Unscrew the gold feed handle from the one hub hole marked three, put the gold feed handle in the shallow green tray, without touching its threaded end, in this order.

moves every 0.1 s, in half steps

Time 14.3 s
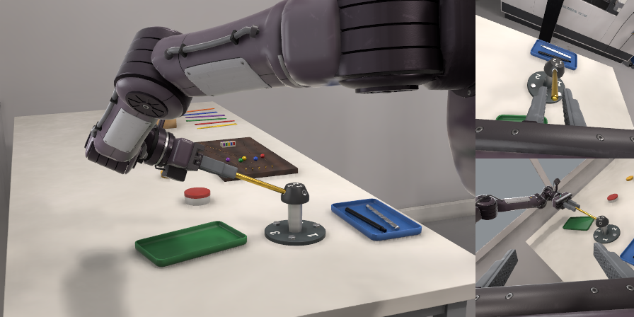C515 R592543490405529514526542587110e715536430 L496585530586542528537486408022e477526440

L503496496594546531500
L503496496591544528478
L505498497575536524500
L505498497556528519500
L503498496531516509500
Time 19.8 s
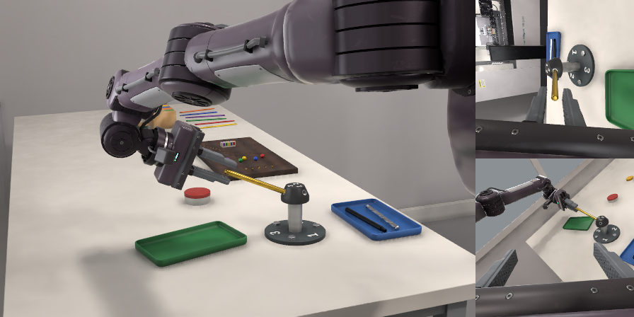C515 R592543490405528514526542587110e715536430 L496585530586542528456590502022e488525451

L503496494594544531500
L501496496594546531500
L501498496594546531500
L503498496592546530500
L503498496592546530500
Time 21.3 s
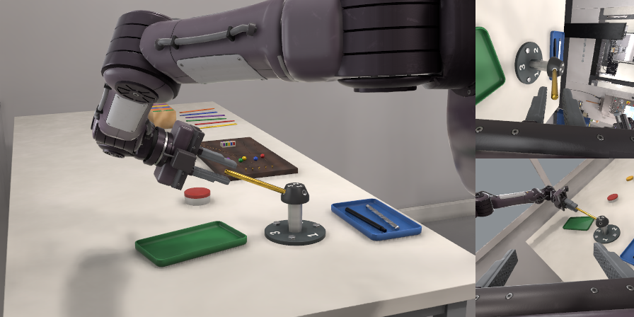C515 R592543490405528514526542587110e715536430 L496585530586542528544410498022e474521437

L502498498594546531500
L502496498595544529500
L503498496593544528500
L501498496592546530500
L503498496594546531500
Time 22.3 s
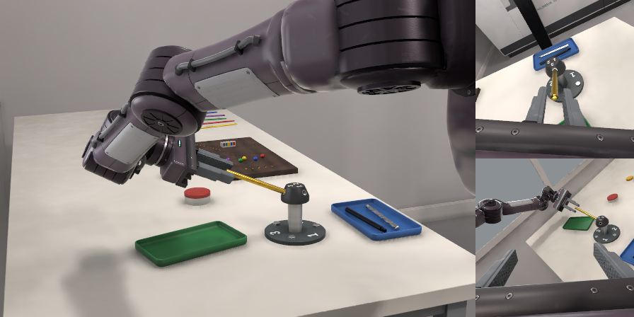C515 R592543490405528514526542587110e715536430 L496585530586542528505549413017e481532442

L505496497531516509500
hold
hold
L503496496500500500500
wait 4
L505496497
hold
hold
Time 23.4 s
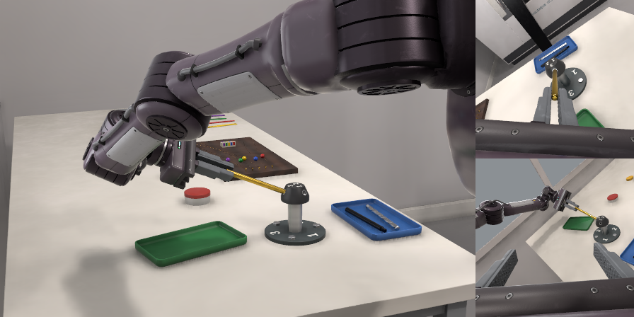C515 R592543490405529514526542587110e715536430 L496585530586542528500556417009e482534443

L505496497459480488500e490484497
L505496497421460474500
L503496496408454470500
L503496496408454470500
L503496496408454470500
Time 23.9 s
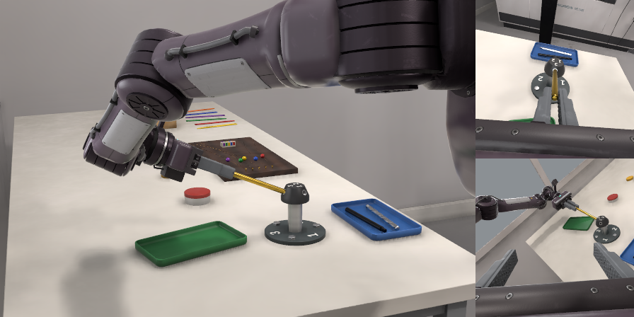C515 R592543490405529514526542587110e715536430 L496585530586542529539482410009e477527440

L503496496408454470500
L505496497408454470500
L505496497408454470500
L505496497408456470500
L505496497408456470500
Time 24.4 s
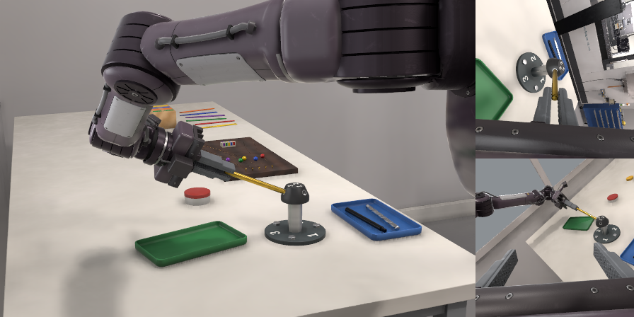C515 R592543490405529514526542587110e715536430 L496585530586542528550417473009e474521437

L505496497408454470500
L505496497408454470500
L505496497408454470500
L505496497408454470500
L505496497408454470500
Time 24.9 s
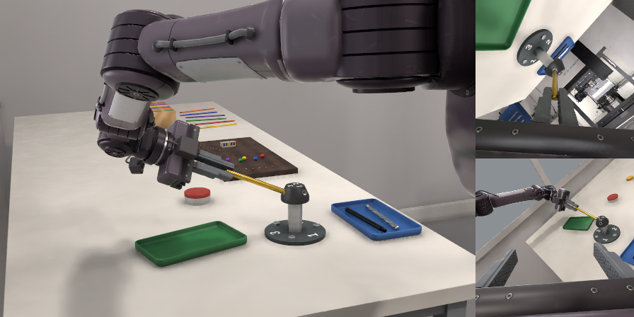C515 R592543490405529514526542587110e715536430 L496585530586543528509433573009e473520437

L505496497408456470500
L505496497408454468500
L505496497408454468500
L505496497408456470500
L505496497408456470500
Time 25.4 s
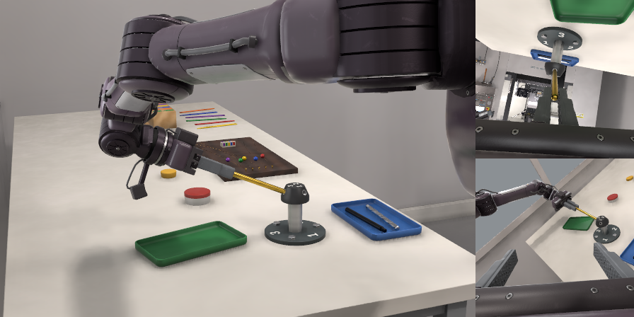C515 R592543490405529514526542587110e715536430 L496585530586543528461518590009e477522441

L505496497408454470500
L505496497408454470500
L505496497408454470500
L505496497408454470500
L505496497408454470500
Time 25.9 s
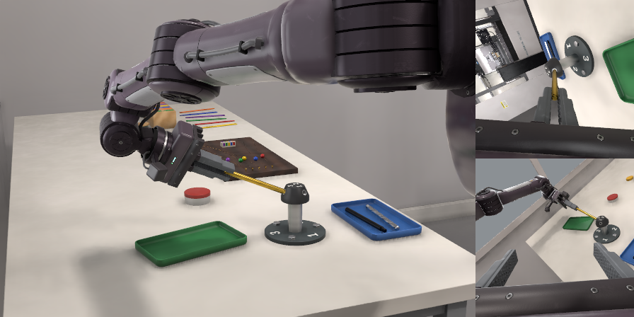C515 R592543490405529514526542587110e715536430 L496585530586543528452586517009e485524449

L505496497412454470500
L505496497425462474500
L503496496444472481513
L503496496471484490500
hold
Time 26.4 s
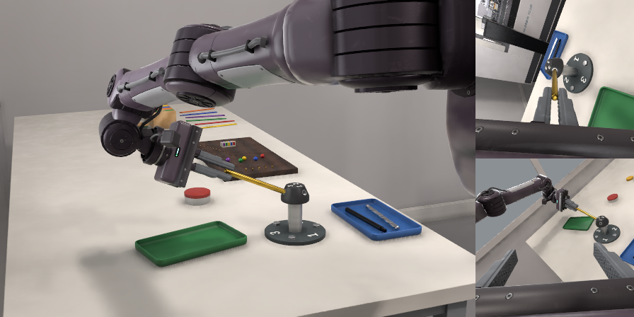C515 R592543490405528514526542587110e715536430 L496585530586542529471587459011e490526453

L505496497500500500500
hold
hold
hold
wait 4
L501498494
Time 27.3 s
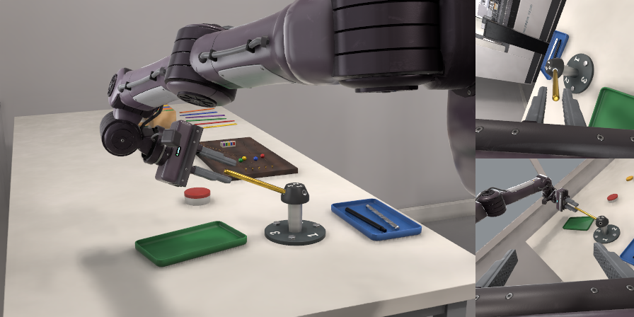C515 R592543490405528514526542587110e715536430 L496585530586542528471587460022e490526453

hold
hold
hold
L501498496541520512500e500502500
L501498496579540524500
L501498494592546530500
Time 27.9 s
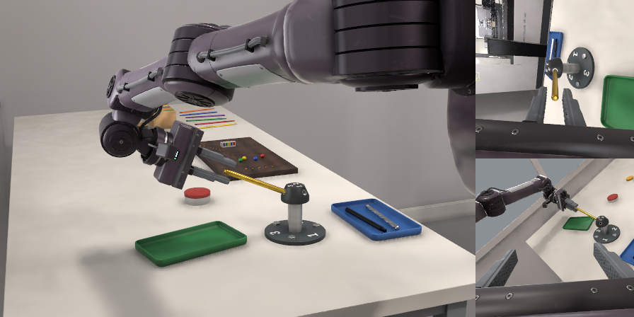C515 R592543490405528514526542587110e715536430 L496585530586542528459591492022e489525452

L501498496594544531500
L501498496594544531500
L503498496594546531500
L503496496594546531500
L503498496592546530500
